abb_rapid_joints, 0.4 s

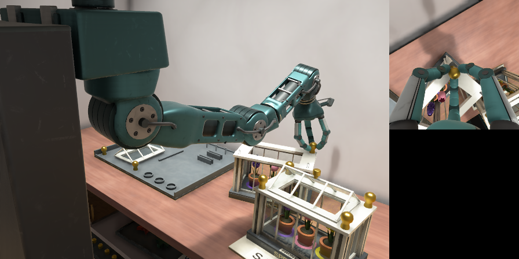R joints 11 69 50 12 -83 137, 722 -141 183, 6 -28 -96, -88 -46 8, 19, tips 0 -18 152, 16 9 153, -15 9 152. Torso joints 588. Base. Camera -274 -434 573, 74 58 -34, 62 -78 2
MoveAbsJ [11.0,69.1,50.2,11.8,-82.8,137.3], vmax, fine, tool0;
g_MoveTo 19.4;
Set_thumb [0.0,-17.7,151.9];
Set_index [15.9,9.2,152.5];
Set_middle [-15.5,8.9,151.8];
Set_torso [587.5];
Set_base [0.0,0.0,0.0];

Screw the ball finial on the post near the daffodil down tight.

MoveAbsJ [7.0,74.8,36.5,-10.3,-73.8,168.8], vmax, fine, tool0;
g_MoveTo 4.1;
Set_thumb [0.0,-9.7,148.8];
Set_index [3.9,2.2,146.5];
Set_middle [-5.5,2.9,146.8];
